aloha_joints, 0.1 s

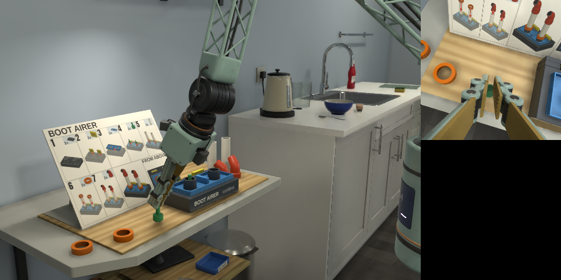R joints -18 46 120 -122 20 -23, 817 154 85, 48 -15 -87, -32 -95 -1, 10. Torso joints 179. Base. Camera 486 1211 518, 17 -96 -24, -99 -17 0
[-0.318, 0.808, 2.089, -2.127, 0.355, -0.405, 0.06, 0.179, 0.000, 0.000, 0.000]

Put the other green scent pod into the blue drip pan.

[-0.310, 0.744, 2.129, -2.052, 0.347, -0.470, 0.04, 0.179, 0.000, 0.000, 0.000]
